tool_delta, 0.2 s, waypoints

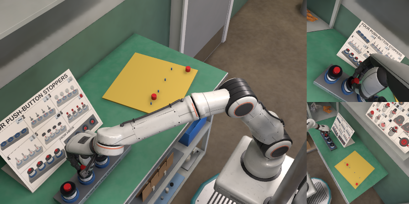R -259 1085 660, -3 100 2, -82 -4 57, 17, tips 21 46 176, 34 84 178, 8 86 179, -15 61 79, -31 59 72. Base. Camera 1201, 0 74 67, 100 0 0

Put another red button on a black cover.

R500500508500500500485t500509497i499497499m501495498r500500499l501499500 B500500500
